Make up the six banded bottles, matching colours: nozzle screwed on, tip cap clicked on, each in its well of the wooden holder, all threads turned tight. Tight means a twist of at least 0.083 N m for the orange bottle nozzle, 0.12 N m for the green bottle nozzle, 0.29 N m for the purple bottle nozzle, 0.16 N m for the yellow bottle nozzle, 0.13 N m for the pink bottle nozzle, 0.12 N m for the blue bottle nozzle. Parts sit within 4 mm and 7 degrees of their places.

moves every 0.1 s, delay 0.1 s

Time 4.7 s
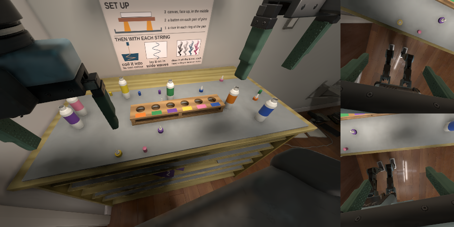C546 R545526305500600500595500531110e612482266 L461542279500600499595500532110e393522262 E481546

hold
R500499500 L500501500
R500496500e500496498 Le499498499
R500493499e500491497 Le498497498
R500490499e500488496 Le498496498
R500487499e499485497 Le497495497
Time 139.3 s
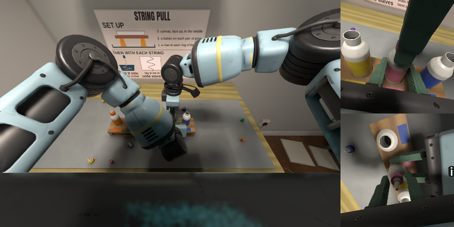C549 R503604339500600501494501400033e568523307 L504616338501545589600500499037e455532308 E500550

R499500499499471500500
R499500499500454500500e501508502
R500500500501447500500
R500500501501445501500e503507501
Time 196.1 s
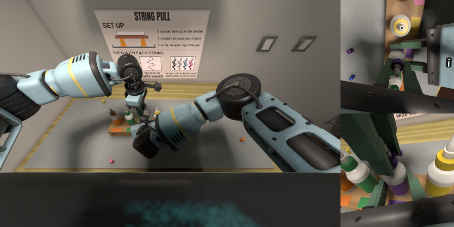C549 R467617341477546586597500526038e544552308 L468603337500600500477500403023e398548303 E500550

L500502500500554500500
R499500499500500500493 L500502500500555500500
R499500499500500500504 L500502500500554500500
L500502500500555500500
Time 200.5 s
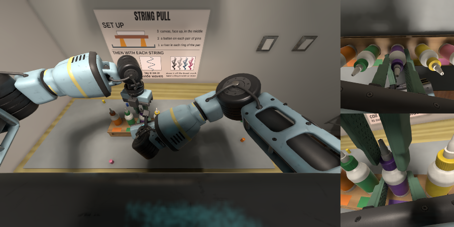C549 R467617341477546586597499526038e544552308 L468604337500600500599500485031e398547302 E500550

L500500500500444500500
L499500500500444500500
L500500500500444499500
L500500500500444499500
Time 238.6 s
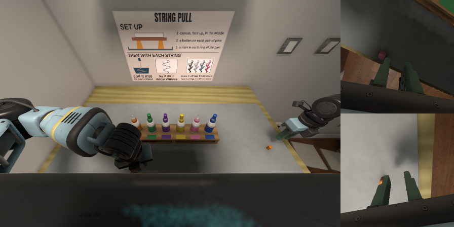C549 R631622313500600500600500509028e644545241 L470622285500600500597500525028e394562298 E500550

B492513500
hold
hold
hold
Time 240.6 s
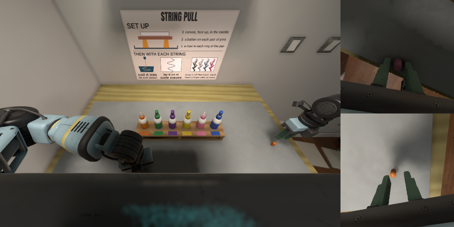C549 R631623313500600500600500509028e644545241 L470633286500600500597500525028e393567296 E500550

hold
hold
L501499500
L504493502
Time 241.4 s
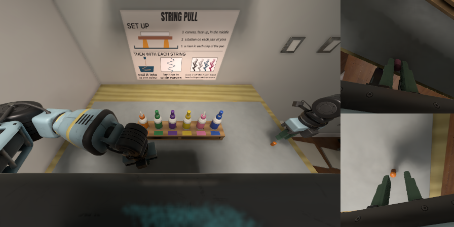C549 R631623313500600500600500509028e644545241 L475627290500600500597500525014e397565299 E500550

L542470529
L544469531
L545468531
L544469530501500499500
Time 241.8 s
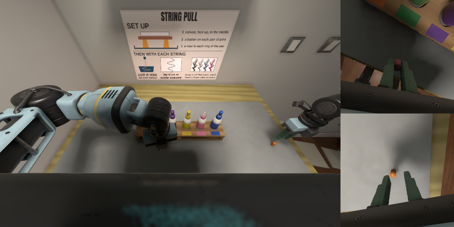C549 R631623313500600500600500509028e644545241 L494614302499600499597501525014e413559307 E500550

L545468530
L544469530
L544469531
L545470531
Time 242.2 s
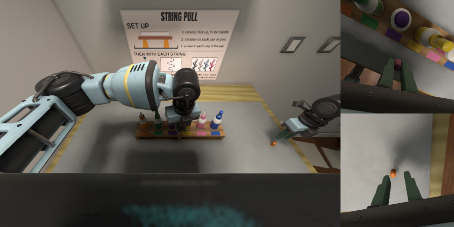C549 R631623313500600500600500509028e644545241 L513600314500600499597500525014e432551311 E500550

L545473531
L541481529
L535489525
L525495518
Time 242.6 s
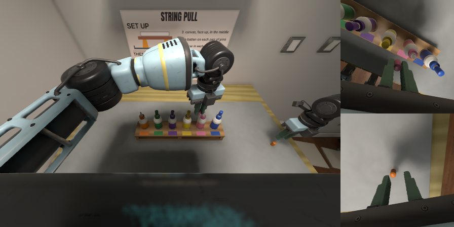C549 R631623313500600500600500509028e643545241 L532590326500600499597501525014e454543309 E500550

L516498512
L507500507
L502500503
hold
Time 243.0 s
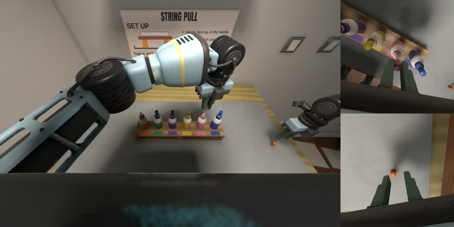C549 R631623313500600500600500509028e643545241 L538589330500600500597500525014e464541306 E500550

hold
L500505498
L500510497
L500513498
L500514499
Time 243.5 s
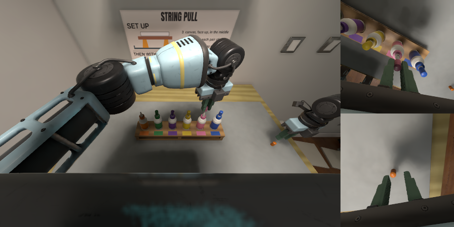C549 R631623313500600500600500509028e644545241 L538591330500600500597500525014e464542306 E500550

L500514500
L500512500
L500510500
L500510500
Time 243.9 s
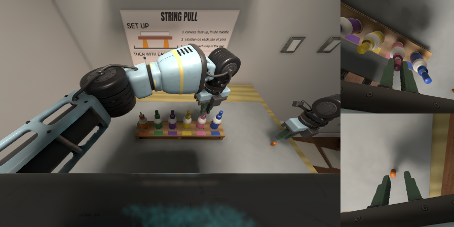C549 R631623313500600500600500509028e644545241 L538597329500600500597500525014e463545306 E500550

L499512500
L499514500
hold
hold
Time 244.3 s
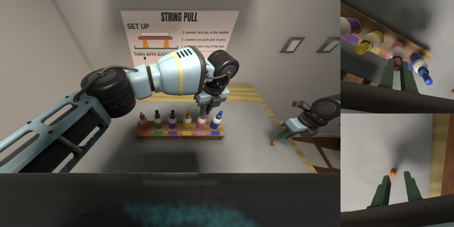C549 R631623313500600500600500509028e644545241 L538598330501600500597499525014e463546307 E500550

hold
L499512500
hold
R498501499
R495503497
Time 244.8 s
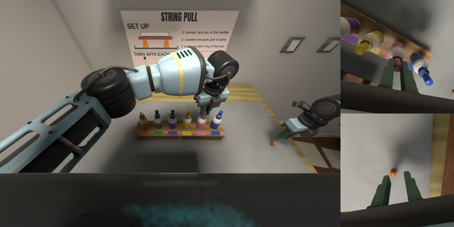C549 R631623313500600500600500509028e644545241 L538598330501600500597499525014e463546307 E500550

R493505496
R493507496
R496514498
R498519499
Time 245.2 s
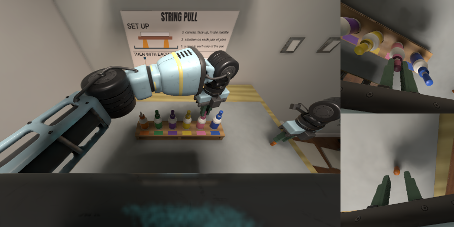C549 R628625311500600500600500509028e644545240 L538598330501600500597499525014e463546307 E500550

R499521500
R500518502 L499511501
R501512502 L499506501
R500506501500500500472 L499501500500500501514
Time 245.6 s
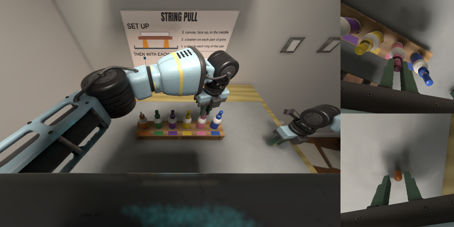C549 R627633311500600500600500509028e643546243 L538598330501600500597499525014e463546307 E500550

R500502501 L499500500
L500499500
hold
R499499500 L500499500
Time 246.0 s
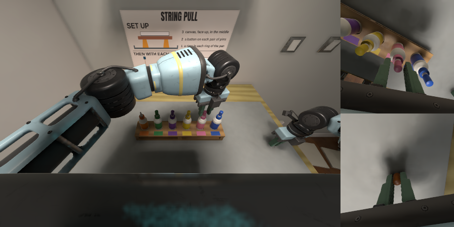C549 R627634310500600500600500509014e643546243 L538598329500600500597500525028e463546306 E500550

R496494500 L500493500
R491487501 L498486501
R479482502 L491479503
R466480504 L481477506
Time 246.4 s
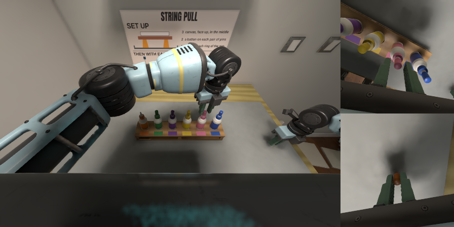C549 R625632311500600500600500509014e643546242 L538595329500600500597500525028e463544306 E500550

R454478505 L467484511
R447477506 L455494516
R444476507 L448500519
R444476507 L445501519
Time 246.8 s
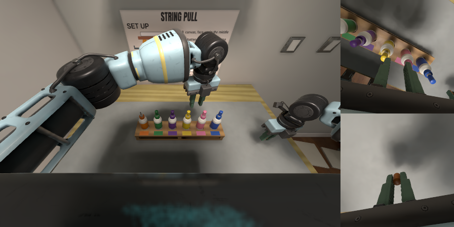C549 R607622313500600500600500509014e642544249 L525588334500600501597500525028e451541309 E500550

R445477506 L445501519
R445476506e482486537 L445501519
R445476506e477483540 L445501520
R445476507 L445501520
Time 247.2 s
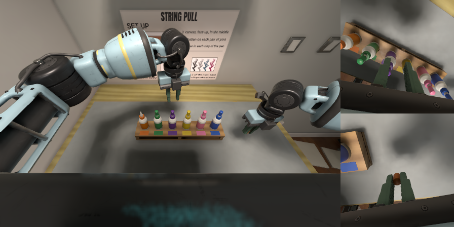C549 R583611317500600500600500509014e636539264 L501588344500600501597500525028e430542311 E500550

R445478506 L445502519
R445476507 L445500519
R445476507e464482536 L445501519
R445476507e458481535 L445501520
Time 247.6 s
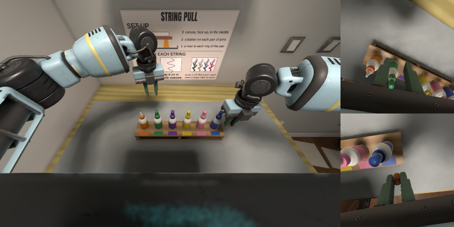C549 R559601320500600500600500509014e624533281 L477588352500600500597500525028e413542308 E500550

R445478507e458484531 L445501520
R444481507e454487529 L445500519
R441487507500499500500e449490528 L445501519
R440493507e447494525 L447501519
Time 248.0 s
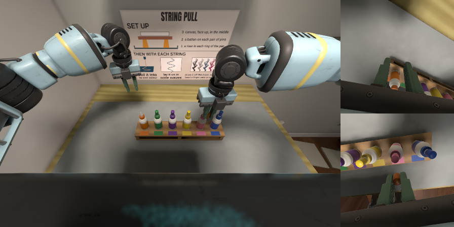C549 R534591324500600500600500509014e605525295 L453588361500600500597500525028e401543304 E500550

R440498507e446498522 L454501517
R441500508e445501518 L462500514
R441500508500500501500e443503514 L473500509
R440499508e442503509 L483498506
